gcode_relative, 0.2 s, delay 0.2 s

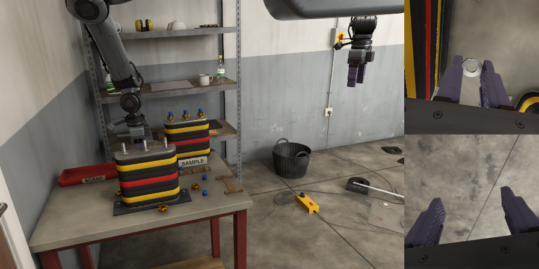R 360 -300 348, 0 0 -100, 65 -76 0, 76. L 274 538 147, 0 1 -100, 98 18 0, 26. Base. Camera -668 359 573, 93 -5 -36, -7 -100 -5

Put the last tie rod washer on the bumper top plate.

T2 G91 G1 X-8.5 Y-12.3 Z44.0 A0.0 B0.0 C0.0 S1.4
